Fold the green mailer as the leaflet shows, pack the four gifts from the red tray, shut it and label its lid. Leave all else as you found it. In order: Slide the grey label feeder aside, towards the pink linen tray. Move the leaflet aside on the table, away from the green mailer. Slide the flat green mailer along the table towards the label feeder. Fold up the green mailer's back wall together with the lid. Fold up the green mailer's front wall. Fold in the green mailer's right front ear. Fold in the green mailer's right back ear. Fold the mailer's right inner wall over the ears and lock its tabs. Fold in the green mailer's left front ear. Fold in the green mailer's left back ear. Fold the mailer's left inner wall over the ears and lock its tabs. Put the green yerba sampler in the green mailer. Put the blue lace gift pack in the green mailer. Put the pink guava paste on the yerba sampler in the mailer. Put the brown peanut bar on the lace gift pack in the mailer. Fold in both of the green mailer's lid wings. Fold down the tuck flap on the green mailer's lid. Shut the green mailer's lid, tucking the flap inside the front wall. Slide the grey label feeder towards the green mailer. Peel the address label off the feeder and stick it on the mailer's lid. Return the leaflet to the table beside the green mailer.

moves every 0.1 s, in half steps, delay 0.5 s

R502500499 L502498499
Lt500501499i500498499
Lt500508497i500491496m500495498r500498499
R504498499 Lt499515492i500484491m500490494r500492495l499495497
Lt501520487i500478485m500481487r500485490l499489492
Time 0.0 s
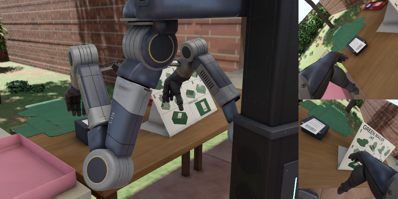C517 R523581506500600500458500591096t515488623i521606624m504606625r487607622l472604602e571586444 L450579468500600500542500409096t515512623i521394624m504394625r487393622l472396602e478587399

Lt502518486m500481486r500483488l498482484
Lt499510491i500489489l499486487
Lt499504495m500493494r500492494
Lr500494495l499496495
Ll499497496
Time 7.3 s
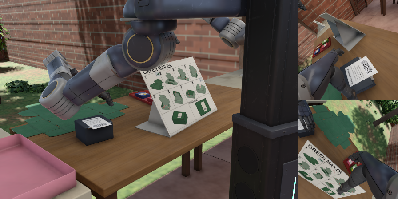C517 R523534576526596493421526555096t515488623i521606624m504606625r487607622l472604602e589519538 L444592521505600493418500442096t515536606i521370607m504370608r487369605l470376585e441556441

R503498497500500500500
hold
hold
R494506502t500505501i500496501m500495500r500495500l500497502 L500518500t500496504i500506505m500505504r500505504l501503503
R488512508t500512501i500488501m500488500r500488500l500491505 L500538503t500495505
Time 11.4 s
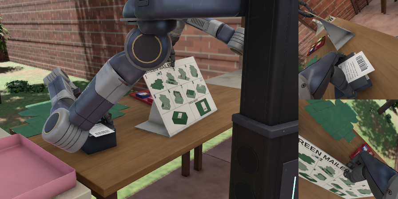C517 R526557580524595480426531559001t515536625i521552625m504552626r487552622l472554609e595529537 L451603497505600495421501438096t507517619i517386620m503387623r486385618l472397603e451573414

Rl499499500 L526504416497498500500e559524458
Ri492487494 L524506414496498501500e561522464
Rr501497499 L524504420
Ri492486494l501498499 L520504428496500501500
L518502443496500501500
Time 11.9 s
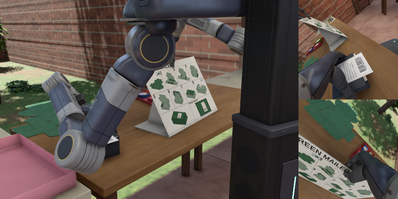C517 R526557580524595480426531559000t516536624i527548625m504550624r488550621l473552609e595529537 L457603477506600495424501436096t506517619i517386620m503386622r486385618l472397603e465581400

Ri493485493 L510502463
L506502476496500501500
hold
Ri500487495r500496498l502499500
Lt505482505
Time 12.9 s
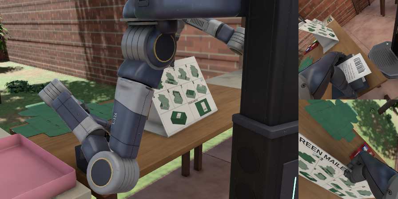C517 R525557580525595480426531559000t515536624i523549625m504550624r487549622l473551609e594529537 L463603457506600495426501433096t508518619i518386620m503387623r487385618l472397603e481586393

Ri496486493m501496498l501498499
hold
L503498497500500500500t500481505m500510502r500503501
Ri494484492r501496498l500499500
hold
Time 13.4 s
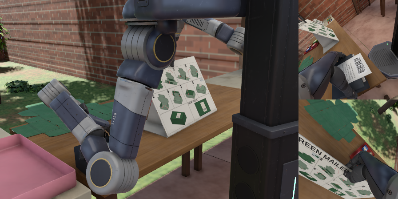C517 R525556580525595480426531559000t515536624i523549625m504549624r487549622l472551610e594529537 L462603457507600495426502433096t510519619i519387620m504388623r487386618l472397603e481586393

hold
hold
Ri497484493l501498499 L502498499500500500500t499480505i501517506r500502501
hold
hold
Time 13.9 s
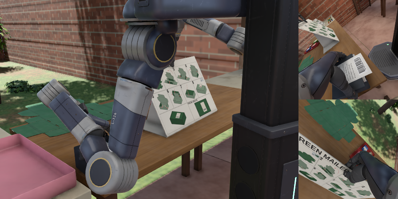C517 R525556580524595480426531559000t516537624i525549625m504549624r487549622l473551609e594529537 L462603457508600495426502433096t509519619i519387621m504388623r488386618l472397603e481586393

Ri500487494
R506496495503500503500 Lt504489504i501510504m500506501
R517490486506500508500i502488495l500499500 Lt500498501i500502501m500501500r500501500
R529484478509502511500 Lt500501499i500499499m500499499r500499499l500499499
R532480476509502511500 Lt499502498i500498498m500497498r500497498l500498499
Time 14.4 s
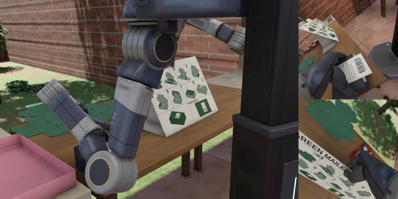C517 R526556580524595480426531559000t515537624i519549625m504550624r487549621l472550609e594529537 L462603457508600494426502432096t509519619i520387621m504388623r488386618l472397603e480586393

R532482473510500512500i498484493l500498499 Lt499503498i500497498m500496498r500496497l500496498
R534482472510500515500 Lt501505497i500493495m500494495r500494496l500494496
R533478474509500514500 L503496497500500503500t504511492i501489491m500491492r500488490l498481484
R527468480508500509500i500486494 L507486496498502504500t506513489i501489490m500489489
R517456486505500506500 L509476495t504509492i501491492m500490492
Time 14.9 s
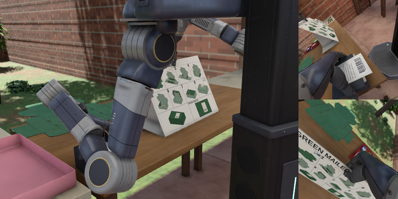C517 R529554577519597485424524561000t516537624i522550626m504550625r487549621l472550609e602533537 L462603457508600494426502433096t509521618i519385620m504386622r488385617l472398603e480586393

R508448491503500503500e505472506 L503472495t504504496m500493494r500495496
R512448492501502502500r500499500l501500500e505470506 L500470497l499496495e469480485
R531460487501506502500e520484499 L500470497e460470474
R554474483501510504500 L502468499t499500499e458468475
R579486488500518503500 L503468500t499500499e459468480
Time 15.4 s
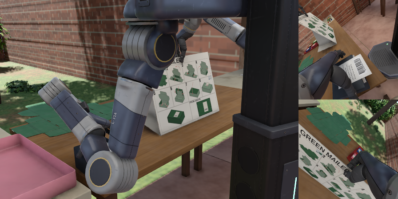C517 R537548571508599493422511562000t515538623i518551626m504550625r488547621l472548609e613537534 L463601457506600494426500433096t513534608i520373610m504375612r488373607l471380589e479585393

R595494495500524503500t502522490i502484493r501498499 L504468507500498500500e457466484
R601498499500526500500 L503470526501494502500e456470495
R602498500500528500500e575500465 L503474544501490502500e458480515
R599498503500530500500e577492461 L504480557503486503500e462490529
R599498503499530498500t501522491r500501500e569492460 L504484564503484503500
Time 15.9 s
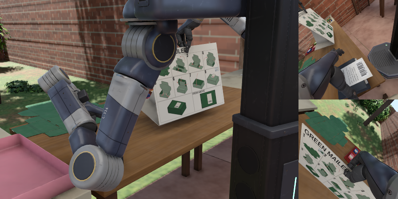C517 R545538568505600495426507567000t515538623i518551626m504550625r487547621l473548609e621535533 L463593457506600494426500433096t515536607i521370607m504370608r488369604l469375583e470578387

R599496503499532498500e569486455 L504488567503482503500
R599496503500532500500e562488453 L503492568504482502500
R599496506500532500500e549500456 L503494568505482503500
R599498506499532498500e551490452 L503494568504482505500
R599498506499532498500e553482448 L503496568503484503500
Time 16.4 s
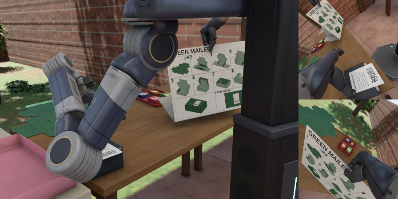C517 R573538569502600494446507584000t515539623i517552626m504549624r488546621l473548609e640536523 L464586468505600495432499427096t515536606i521370607m504370608r488369604l469375583e458573392

R599496506500532497500t500521491i503483493m500496498r500499499e542488454 L503498566503484503500e484502553
R599496506500532497500e530498461 L503498560503484503500e490504550
R599496506499532498500e526502462 L504498551503488503500
R599496506499532498500e524498464 L502498540503490503500
R598498504499532498500e521498466 L500500528504492502500
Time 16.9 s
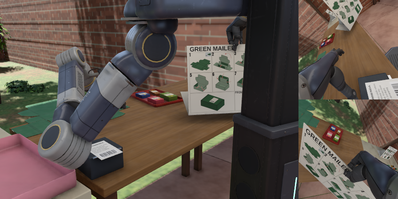C517 R600538570500600492474507596000t515539623i517552626m504550625r488548621l473548609e656533509 L465584488502600498445499417096t515536606i521370607m504370608r488369604l469375583e451570404

R598496504499532498500i503482492e516496473 L500500521503494500500
R593496505500530500500e512494480 L502498514501496502500
R583496506502526499500e512492480 L501500507
R571496503500522497500 L500500500
R554496502499518498500
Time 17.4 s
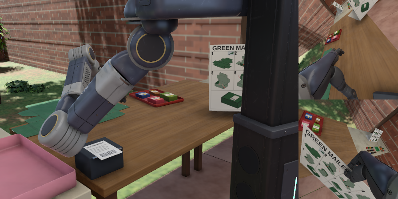C517 R627538572499600492505508600000t514539623i517552626m504550625r488548620l473548609e663533499 L466584502500600499455499411096t515536606i521370607m504370608r488369604l469375583e448570414

R540496501500514500500 L497500497
R537496500502512499500
R531496500500510497500
R517496499
R505496496500502500500
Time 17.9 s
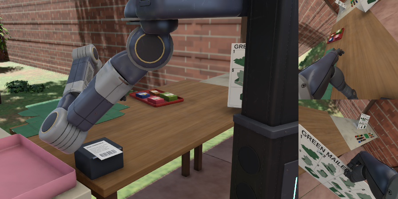C517 R649538574497600492528509596000t514539624i518551626m504550625r488549621l473548609e666531494 L466584506500600500458500409096t515536606i521370607m504370608r488369604l469375583e448569416

hold
R497496497t499521491i501483493
hold
hold
hold
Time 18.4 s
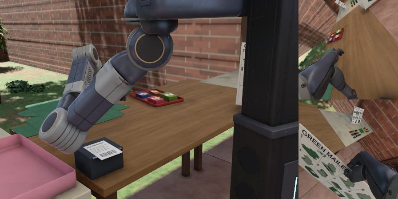C517 R658538575497600492538509592000t514539624i518551626m504550625r488549621l473548609e666530493 L466584506500600500458500409096t515536606i521370607m504370608r488369604l469375583e448569416

hold
R496494495i499485493 L497500497
R495494494
hold
Ri497487495l499500500
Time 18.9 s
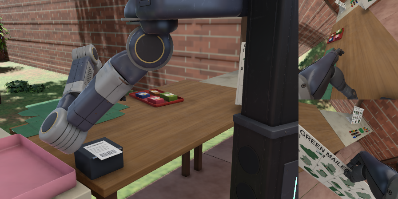C517 R658538575497600492538509592000t514538624i520551626m504550625r488549621l473549609e666530493 L466584506500600500458500409096t515536606i521370607m504370608r488369604l469375583e448569416

hold
hold
Rl501499500 B503498502
B511493508
L499500498 B521486515
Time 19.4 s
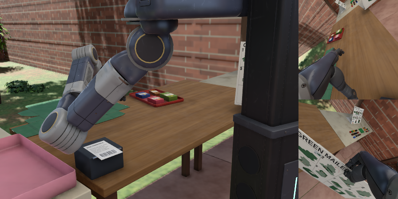C517 R658538575497600492538509592000t514537624i524550625m504550625r488549621l473549609e666530493 L466584506500600500458500409096t515536606i521370607m504370608r488369604l469375583e448570416

B531480522
B539475528
B546470532
L498500501 B550467535
Rt500523490m501497498r501497499l502498499 B553466538
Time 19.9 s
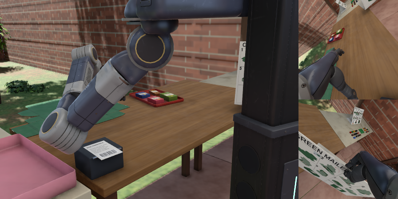C517 R657537577497600492537508593000t514537624i524550626m504550625r488549621l473549609e666530496 L465583506500600500458500409096t515536606i521370607m504370608r488369604l469375583e448570417

B554467539
B554467538
Ri496487494l501499499 B551468536
B546471533
B539475528
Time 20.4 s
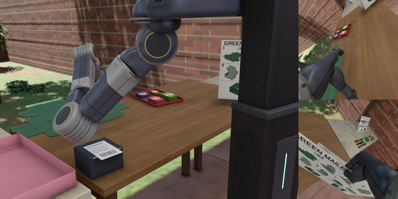C517 R642538614498600491527509596000t514537624i524550626m504550625r488549621l473549609e660530534 L460584522500600500469500405096t515536606i521370607m504370608r488369604l469375583e453569431

B531479523
B523485517
B513492509
Rt501523491i495486494m500497499r500496498l501500500
hold
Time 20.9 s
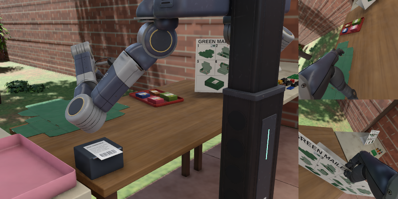C517 R615539661499600491512509599000t515537624i525550625m505550625r488549621l474549609e644530587 L448584543500600500483500401096t515536606i521370607m504370608r488369604l469375583e456570452

hold
hold
Rt501524490i493487494r501495498
R497500503
hold
